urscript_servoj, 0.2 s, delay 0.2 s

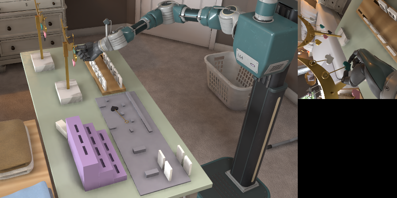R joints 65 67 -76 86 19 -57 -149, 682 -501 985, 99 -16 -5, -15 -67 -73, 16, tips 17 26 107, 17 68 108, 7 45 64, -10 43 57, -22 42 52. Torso joints 676. Base. Camera 1089 936 1786, -40 -70 -59, -88 47 5
servoj([1.1358, 1.1630, -1.3183, 1.5085, 0.3282, -0.9872, -2.6075])
rq_move(213)
set_thumb([0.017, 0.026, 0.107])
set_index([0.017, 0.068, 0.108])
set_middle([0.007, 0.045, 0.064])
set_ring([-0.010, 0.043, 0.057])
set_little([-0.022, 0.042, 0.052])
set_torso([0.676])
set_base([0.000, 0.000, 0.0000])

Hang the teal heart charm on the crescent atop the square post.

servoj([1.1337, 1.1240, -1.3158, 1.4640, 0.2916, -0.9948, -2.5796])
rq_move(253)
set_thumb([0.017, 0.029, 0.106])
set_index([0.017, 0.064, 0.106])
set_middle([0.007, 0.045, 0.065])
set_little([-0.021, 0.041, 0.052])
